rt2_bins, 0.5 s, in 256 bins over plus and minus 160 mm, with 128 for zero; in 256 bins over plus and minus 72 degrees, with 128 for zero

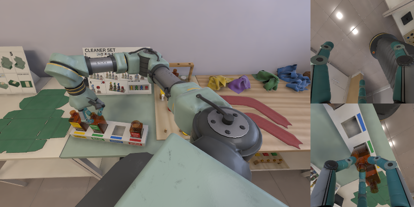R 494 -151 150, 0 0 -100, 39 92 0, 32, tips 0 -25 147, 21 12 147, -20 12 147. L 304 430 276, 0 0 -100, 50 -87 0, 142, tips 0 82 147, 71 -41 147, -71 -41 147. Base. Head -52 47. Camera 74 -61 590, 41 -54 -74, -79 -61 0

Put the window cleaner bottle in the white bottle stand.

0 126 123 145 128 128 128 187 128 128 128 127 128 128 128 128 128 128 128 128 128 128 128 0 128 128 128 128 128 128 128 128 128 128 128 128 128 128
